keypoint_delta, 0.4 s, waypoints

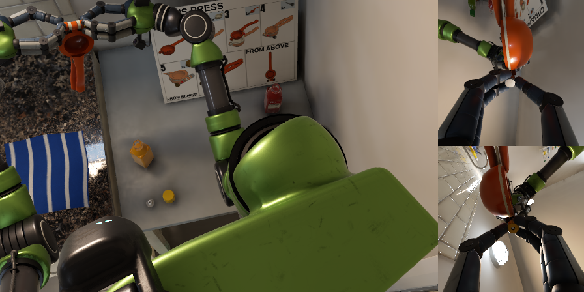R -276 864 580, -90 -28 -33, 40 -26 -88, 8, tips 0 -12 144, 12 12 146, -12 13 146. L -332 846 557, 89 26 38, -38 -3 92, 5, tips 0 13 145, 12 -8 146, -12 -9 145. Base. Camera 1347, 0 94 33, 100 0 0

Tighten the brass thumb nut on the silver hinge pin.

R501501499501508490495495514t500519490i500485493m500482492 L500500500502499496499499505t500482492i500515493m500517492 B500500500
